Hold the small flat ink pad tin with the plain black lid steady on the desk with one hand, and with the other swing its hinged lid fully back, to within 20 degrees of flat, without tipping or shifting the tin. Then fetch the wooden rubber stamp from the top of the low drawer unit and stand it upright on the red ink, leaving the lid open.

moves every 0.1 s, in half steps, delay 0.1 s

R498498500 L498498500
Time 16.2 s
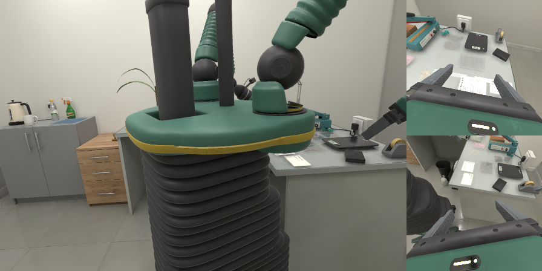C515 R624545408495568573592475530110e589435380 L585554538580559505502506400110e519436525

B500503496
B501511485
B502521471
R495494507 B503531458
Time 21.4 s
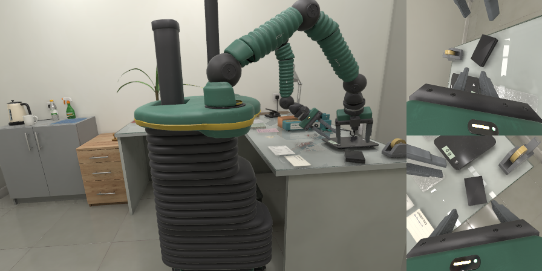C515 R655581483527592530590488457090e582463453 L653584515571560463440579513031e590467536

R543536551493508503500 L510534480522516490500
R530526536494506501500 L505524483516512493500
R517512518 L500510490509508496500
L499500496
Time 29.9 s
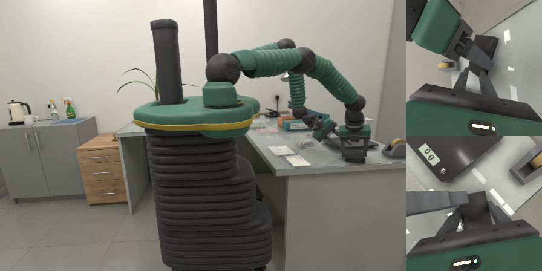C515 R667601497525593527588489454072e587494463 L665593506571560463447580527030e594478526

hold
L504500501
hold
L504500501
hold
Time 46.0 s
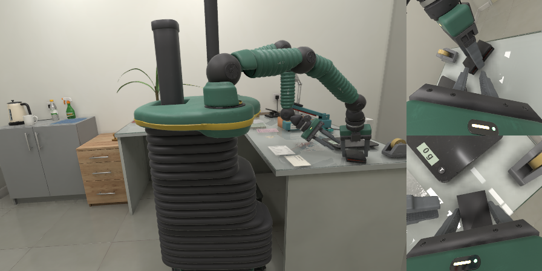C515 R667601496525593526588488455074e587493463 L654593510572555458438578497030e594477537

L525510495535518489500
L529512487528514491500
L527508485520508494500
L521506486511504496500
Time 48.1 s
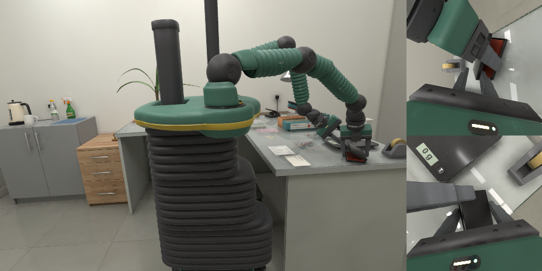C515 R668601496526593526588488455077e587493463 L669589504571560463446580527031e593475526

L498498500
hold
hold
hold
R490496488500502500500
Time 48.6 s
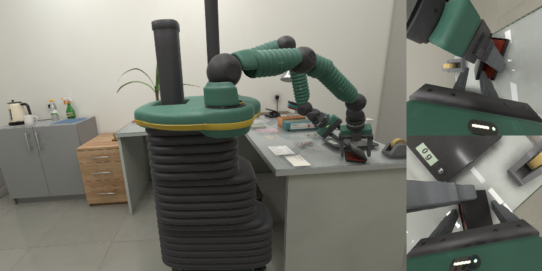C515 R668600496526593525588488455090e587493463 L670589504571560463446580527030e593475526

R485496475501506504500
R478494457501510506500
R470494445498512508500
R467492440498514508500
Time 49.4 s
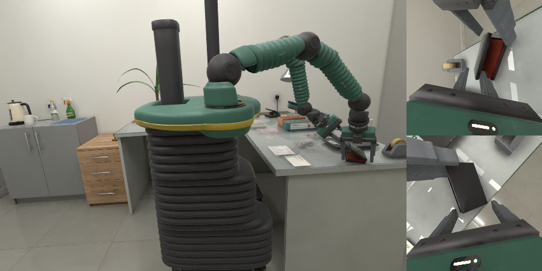C515 R660599478521596521581495442090e588483457 L669589504571560463446580527030e593475526

R525500476499504504500
R515506485
R505512495 L500494498
R500508498 L505488497500502500500e502500513
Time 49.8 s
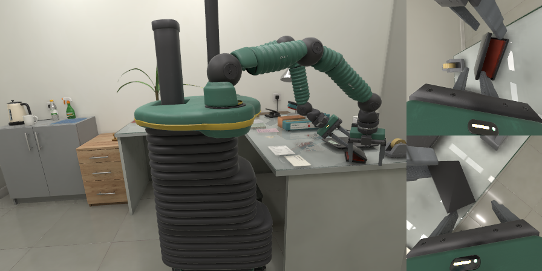C515 R664601474519596520580497440090e589487456 L670590504571560464446580527030e593475526

L513484496500504502500
L524482494497506505500
L531480488496508509500
L536478485496510511500
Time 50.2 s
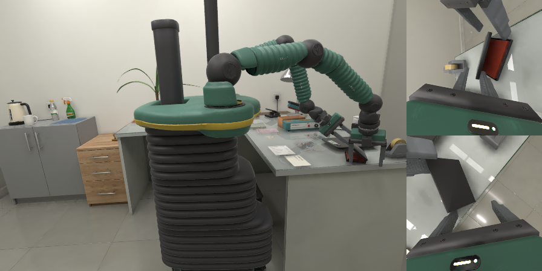C515 R665601474519596521580497440090e589488455 L673587503568562460445579528030e593474531

L538480481494512511500
L541486478494514511500
L545494478494512511500
L545504480498508510500
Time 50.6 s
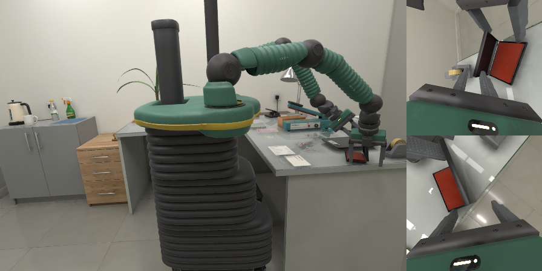C515 R665601474519596521580497440090e589488455 L683583499559565452441575530030e594479538

L539514477502504509500
L533522476503500507500
L528526481503500507500
L521526486503500507500
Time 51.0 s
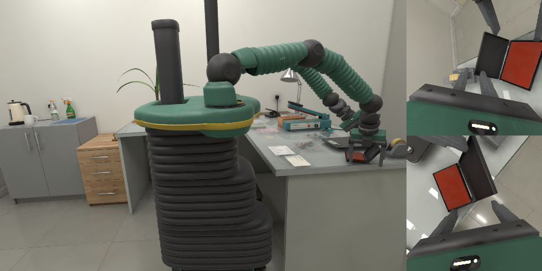C515 R665601474519596521580498440090e589488455 L691587495553569451437571532030e597489531

L514524489503500505500
L510522492504498503500
L507520495504498503500
L505516495502500502500
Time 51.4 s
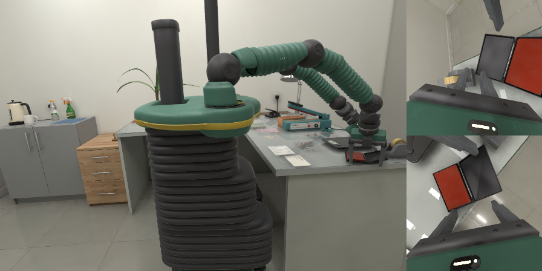C515 R665601474519596521580498440090e589488455 L694593493551572453435568533030e597496527

L503512496
hold
hold
hold
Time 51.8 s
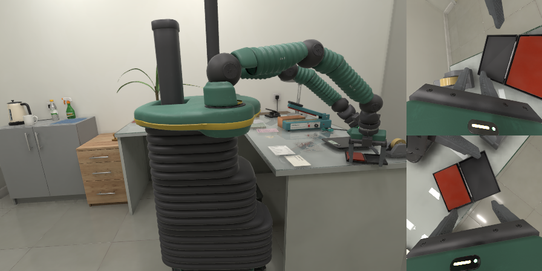C515 R665601474519596521580498440090e589488455 L696596492550573453434567534030e597501526

R495498497 L491480504
R493488493 L484462507500498500540
R488472489 L473442511498494502540
R480458486500502498500 L462434517495488505540
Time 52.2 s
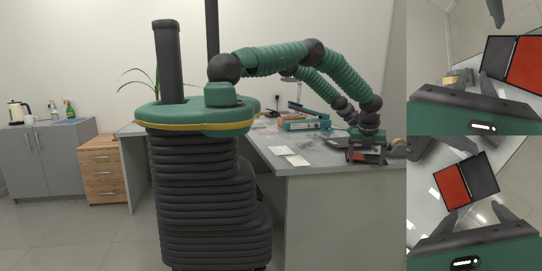C515 R664600473519596520580497440090e589484455 L694591493550573453433567533043e597490528

R467450479503504496500 L451436521490478508540
R454446473503506496500 L443448521485468513500
R443444466505506497500 L437458522482460517500e473420521
R435442467505506497500 L434462524482456519500
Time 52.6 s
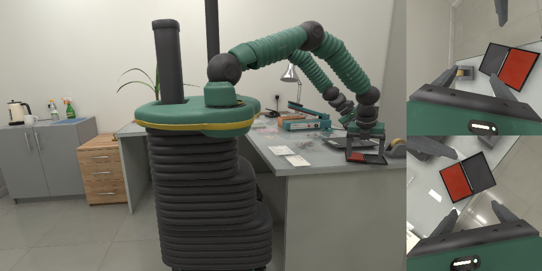C515 R658591469522595521578496438090e586472452 L685580497553572456426565517090e593474532

R434442464505508497500 L432466525480454520500
R432442464506508499500 L430468525480454520500
R432442464506508499500 L432472525480452520500
R434444463507508497500 L434472524482452521500
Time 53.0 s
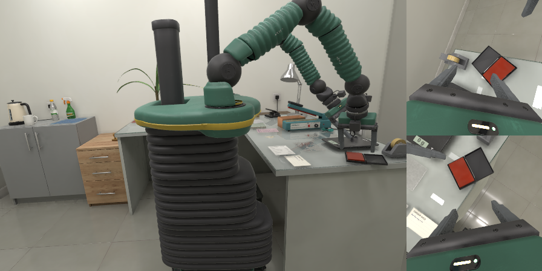C515 R644579462525594523574496433090e578453442 L672573503557574464418554481090e586459534

R434444461507508497500 L438472523482452521500
R434444461507510497500 L442474523480452518500
R434444461507510497500e437450447 L444476524480454518500
R434446461507508497500 L446476526480454520500
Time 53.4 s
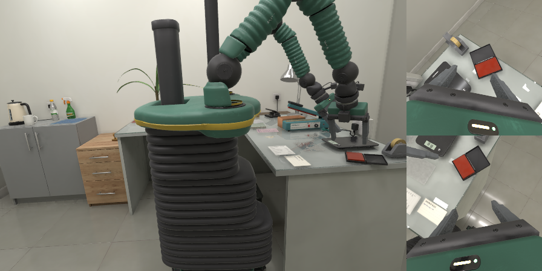C515 R629566453531592526569498427090e562437428 L657567509557578474426534442090e576445531

R434450463507508497500 L440478527480452520500
R433454466507508497500 L432478525482454519500
R431458468505508497500 L426480526482454519500
R432462472505508497500 L424482526482454519500e455466499
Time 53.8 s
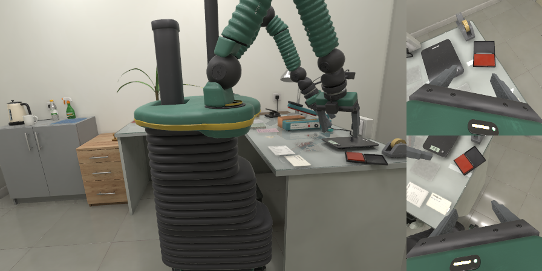C515 R615555445535590527564498423090e545428421 L644562514553583482448515416090e567437533

R443470479504506499500 L435484522485462515500e462472499
R460478484504504499500 L452488515487474512500e471482502
R481488492 L476494508495486507500e487492504
L491500502e498498502
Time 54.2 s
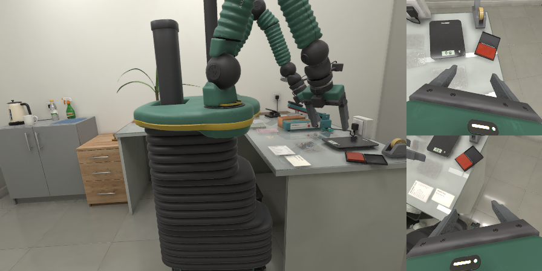C515 R604550440538588528561499420090e535424423 L631559518548586485470501405090e560432532

R500498500 Le502500500
L500498500
hold
hold
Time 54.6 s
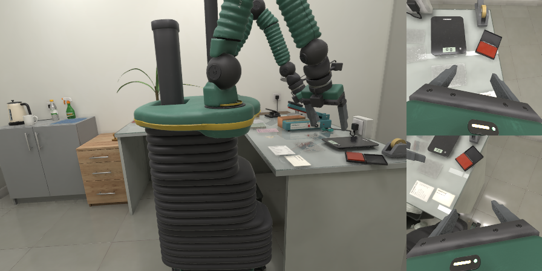C515 R604550440538588528561500420090e535424423 L631560518548587486471501404090e560432533

hold
hold
R500498502
L498496502
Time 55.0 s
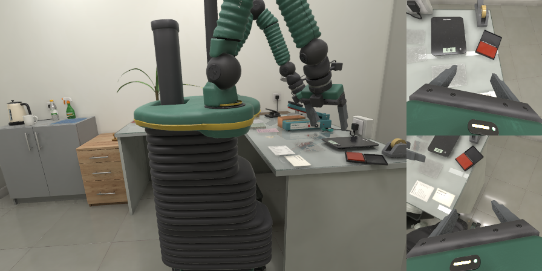C515 R604550440538588528561500420090e535424423 L631559518548587486470501404090e560432533

R498498502
hold
hold
B499501501
B496502502
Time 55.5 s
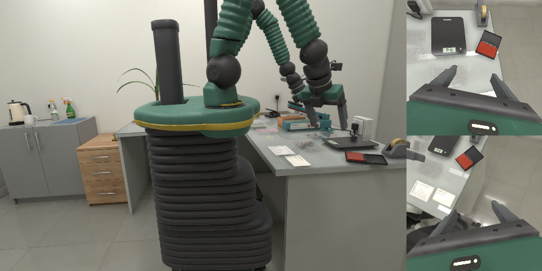C515 R604550440538588528561500421090e535424423 L631559519548587486470501404090e560432533

B491503504
B486504507
B481506509
B477507511
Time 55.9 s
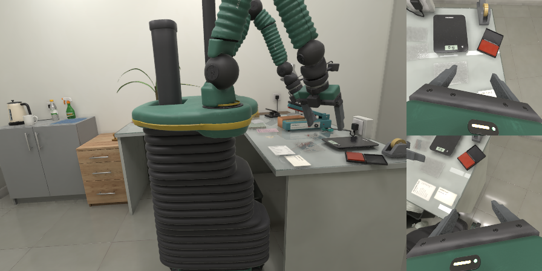C515 R600550443537588529562500422090e531424426 L626559522548587487472501404090e553432536

B473508513
B468510515
B464511518
B460512520
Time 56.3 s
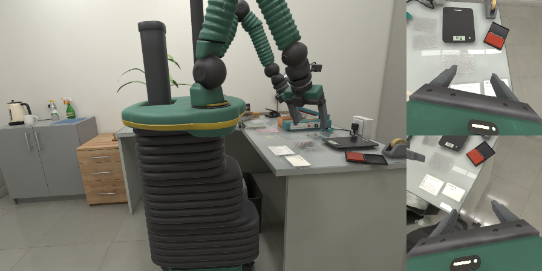C515 R589550452536588531565500424090e520424433 L611559532549587489476501403090e537432543

B457513521
B453514523
B449515525
B446516526
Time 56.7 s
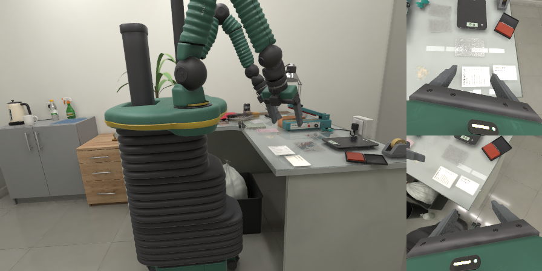C515 R574550463534588533570500428090e507424439 L591559544549587492482501402090e519432550

B444516528
B441517529
B438518530
B436519531
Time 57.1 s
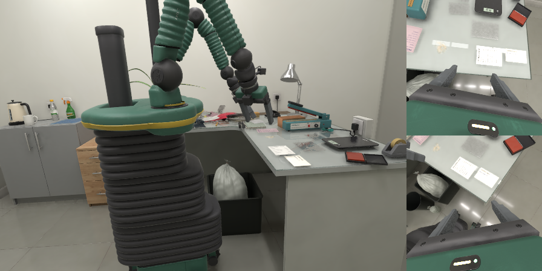C515 R550550478531588535576500435090e486424447 L561559560550587496491501400090e488432559

B434519532
B433519533
B432519533
B431520534
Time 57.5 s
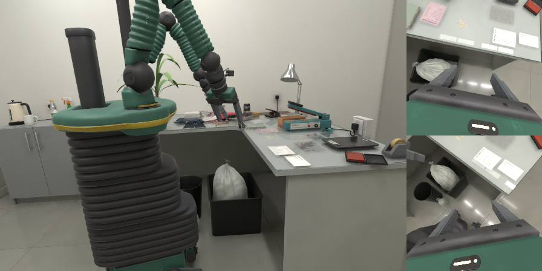C515 R517550494527588538583500443090e454424457 L519559576550587501502501400090e442432568

B430520534
B430520534
B430520534
B431520534
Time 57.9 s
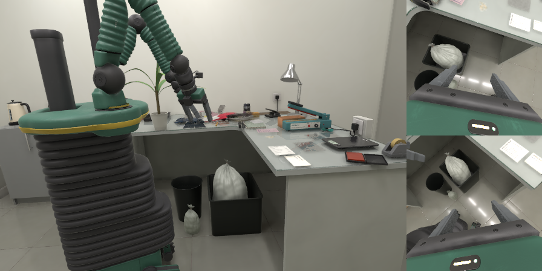C515 R485550505523588541588500453090e426424461 L477559587550587507512501401090e402432571

B432520533
L500498498500500500500 B432519533
B433519532
B436519532
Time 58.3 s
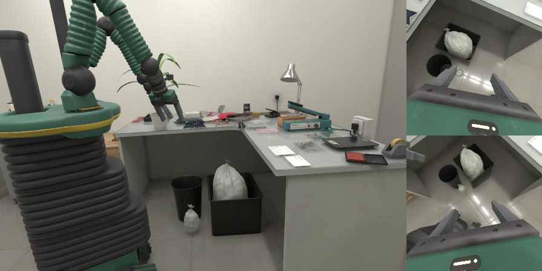C515 R457550512519588543592500461090e406424463 L442560593549587511521500402090e373432571

B438518531
B440517529
B442517528
B445516527
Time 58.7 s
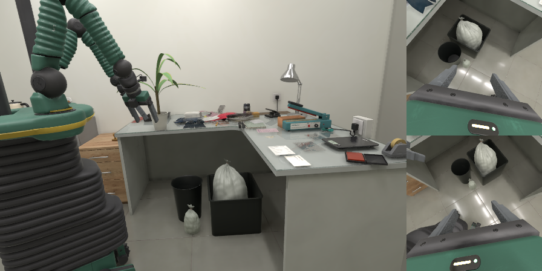C515 R426550516515588545595499470090e380424463 L403559596548586516531500405090e337432567

B449515525
B452514523
B455514522
B459512520
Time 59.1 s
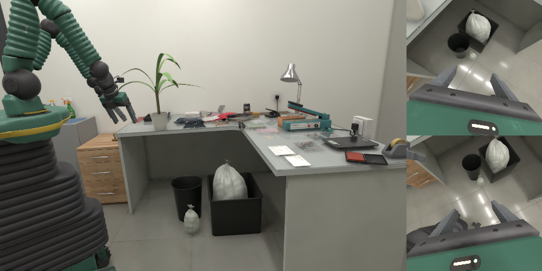C515 R398550518511588546598500478090e355424460 L368559595546586520539500408090e302432559

B463511518
B467510517
B471509514
B476507512
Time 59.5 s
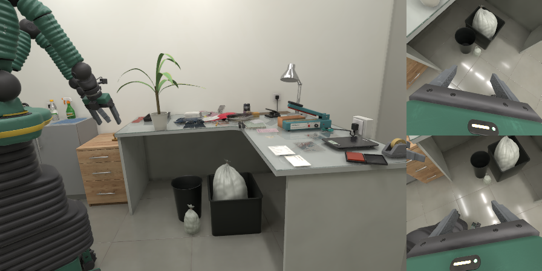C515 R380550517508588546599499484090e341424457 L346559593545586522544500410090e283432554

B480506510
B485505507
B490504505
B494502503
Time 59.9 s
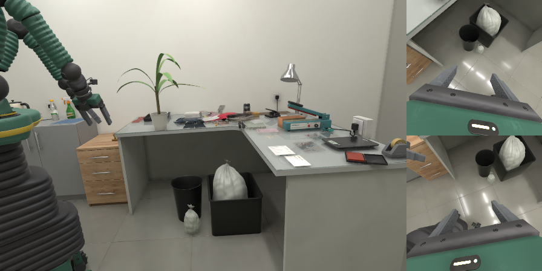C515 R371550516507588547599499486090e335424456 L335559591544586524546500411090e275432551

B498501501
B503505500
B506512500
B509519500
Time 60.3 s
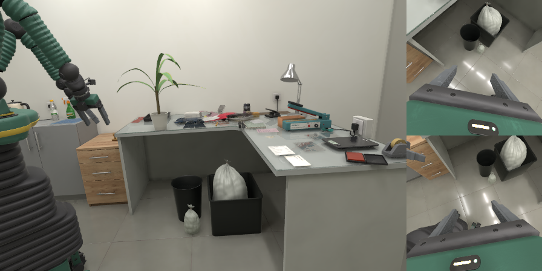C515 R371550517506588547599500487090e334424459 L334559592544587524547501412090e273432553

B512526500
B515533500
B518539501
B521544501
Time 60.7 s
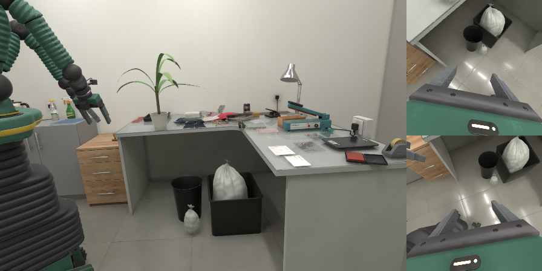C515 R366550531506588547599500487090e329424474 L330559605544587524547501412090e268432569

B523548500
B524552500
B526556501
B528559501
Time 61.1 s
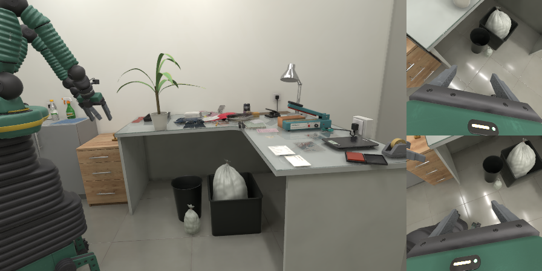C515 R359550555506588547599500487090e321424498 L322559629544587524547501412090e260432593

B529561500
B529563500
B529563501
B529563501
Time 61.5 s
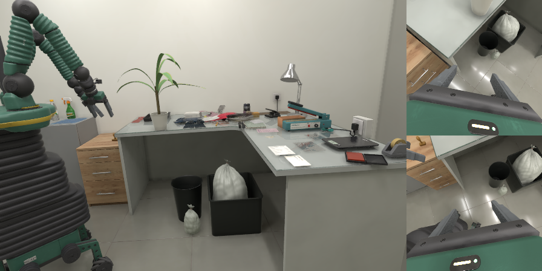C515 R349550584506588547599500487090e312424527 L313560659544587524547501412090e251432622

B528562501
B528560501
B527556500
B525553500
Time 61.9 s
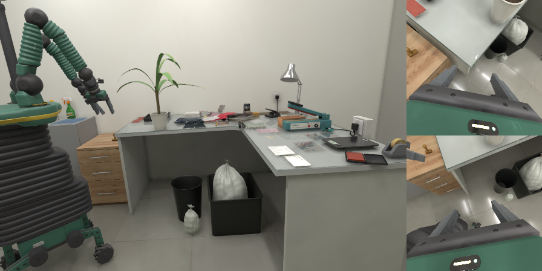C515 R339550613506588546599500488090e303424556 L303559688544587524547500412090e242432650

B523549501
B521545501
B518540500
B515534500
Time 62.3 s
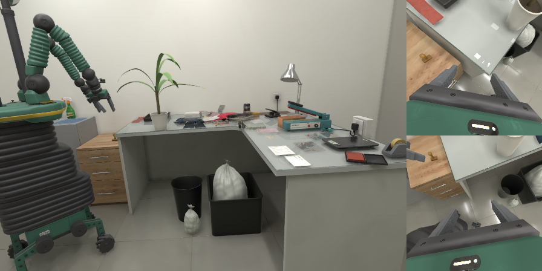C515 R333550634506588546599500488090e297424573 L296560708544587524547500412090e236432667

B513527500
B510520500
B506514501
B503507501
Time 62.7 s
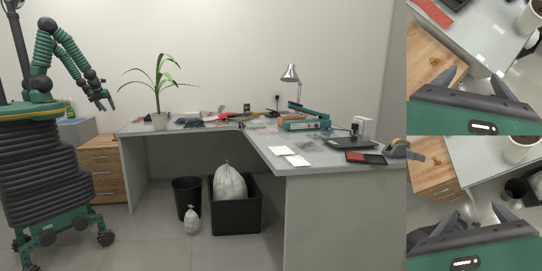C515 R328550648506588546599499488090e292424587 L291560722544587524547500412090e231432681

hold
hold
hold
hold
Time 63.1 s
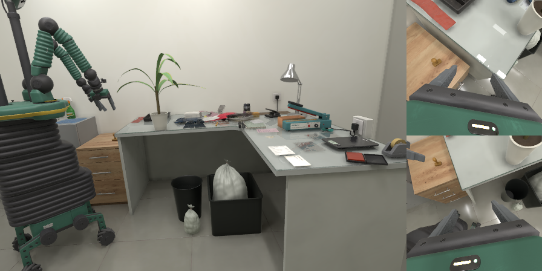C515 R328550648506588547599500488090e292424588 L291559723544587524548501412090e231432682

hold
hold
hold
hold
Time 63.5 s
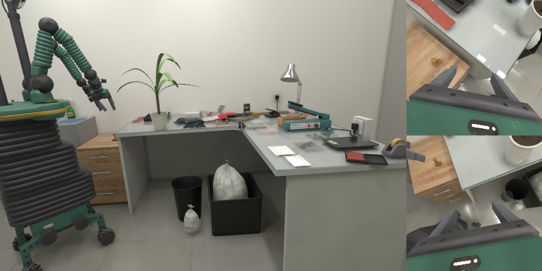C515 R328550649506588547599500488090e292424588 L291559723544587524548501412090e231432682

L498498502500500500480
L497508518500498500500
L495518538500494500500
L492532562500492500500
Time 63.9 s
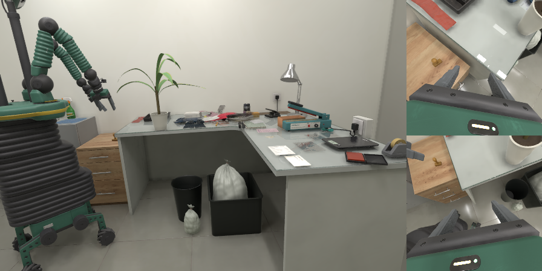C515 R328550649506588547599500488090e292424588 L291561725543587525549500413070e232434685

L490542580500490500500
L483552584500488498500
L476556579500488498500
L472560572502488500500
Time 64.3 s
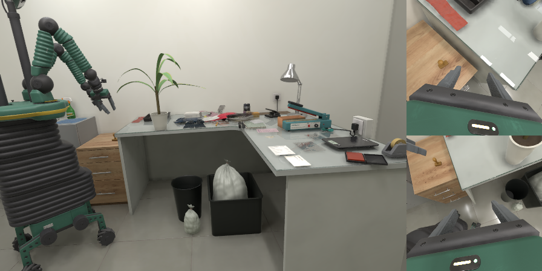C515 R328550649506588547599500488090e292424588 L288571742542587527555500417070e235444699

L468564567502488500500
L467570563502488500500
L466572560500488498500
L468574557500488498500
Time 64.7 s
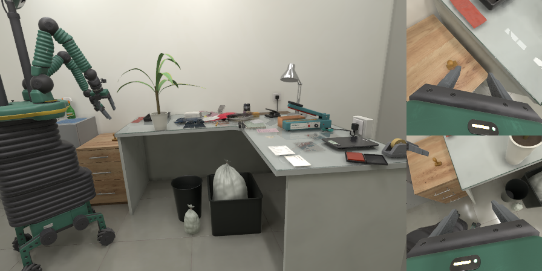C515 R328550649506588547599500488090e292424588 L283584755539587531561500421070e237454707

L471574555502490500500
L473574552502490500500
L478574551502490500500
L480572551502490500500
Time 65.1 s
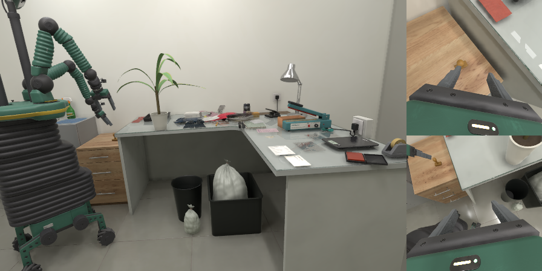C515 R328550649506588547599500488090e292424588 L276604769536587534568500427070e237474718

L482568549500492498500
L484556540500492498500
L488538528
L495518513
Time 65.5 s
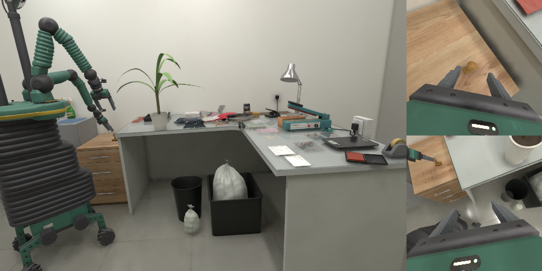C515 R328550649506588547599500488090e292424588 L272618778535587536572499431070e233489724

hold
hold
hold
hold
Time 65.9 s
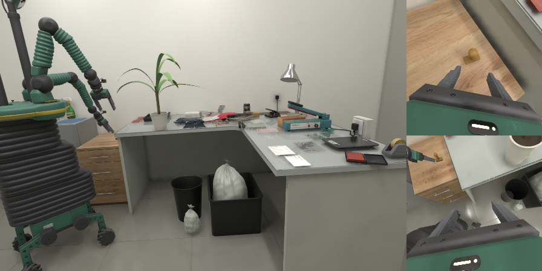C515 R328550649506588547599500488090e292424588 L272620780535587536572500431070e233490724

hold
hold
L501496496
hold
